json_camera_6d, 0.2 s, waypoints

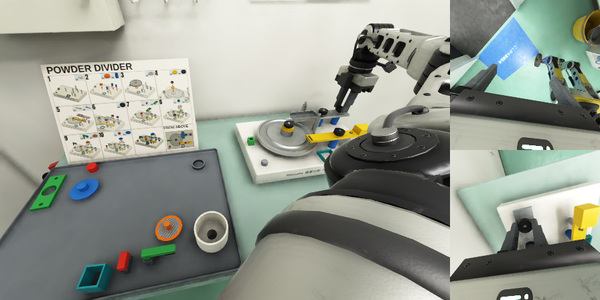R 412 -154 622, 0 75 66, 18 65 -74, 27. L -428 359 -63, 0 74 67, 68 -49 55, 110. Base. Head -47 42. Camera 422, 0 -74 -67
{"right": {"position": [0.412, -0.154, 0.622], "rotation": [0.984, -0.116, 0.133, 0.177, 0.654, -0.736], "gripper": 0.027}, "left": {"position": [-0.428, 0.359, -0.063], "rotation": [-0.733, -0.455, 0.505, 0.680, -0.489, 0.546], "gripper": 0.110}, "base": [0.000, 0.000, 0.000], "head": [-0.823, 0.732]}

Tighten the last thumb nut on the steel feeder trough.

{"right": {"position": [0.411, -0.154, 0.623], "rotation": [0.982, 0.130, -0.140, -0.191, 0.651, -0.734], "gripper": 0.016}, "left": {"position": [-0.428, 0.359, -0.063], "rotation": [-0.733, -0.455, 0.506, 0.680, -0.489, 0.546], "gripper": 0.110}, "base": [0.000, 0.000, 0.000], "head": [-0.823, 0.732]}
